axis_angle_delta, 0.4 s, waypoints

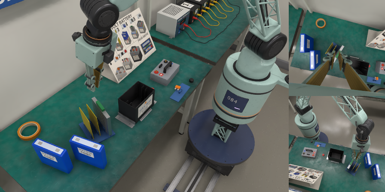R 745 -459 301, 1 -23 -97, -99 -11 2, 16. Base. Camera 1181 75 932, -58 -38 -72, -58 81 3

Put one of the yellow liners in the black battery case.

position: 3.7 1.0 -5.7; rotation: -0.42 0.02 -0.91 28.0
base: 0.0 0.0 0.0
